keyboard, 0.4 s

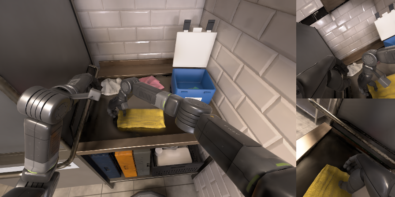R -163 585 438, 11 99 0, -99 11 2, 42, tips 15 18 124, 21 75 125, 4 75 125, -13 72 122, -28 76 110. L -198 345 368, 13 89 43, 11 42 -90, 19, tips 15 -30 124, 21 -63 125, 4 -64 125, -12 -64 122, -28 -66 110. Base. Head -6 46. Camera 1477, 0 72 70, 100 0 0

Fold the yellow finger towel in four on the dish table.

R> d1 r1 x2 L> x1
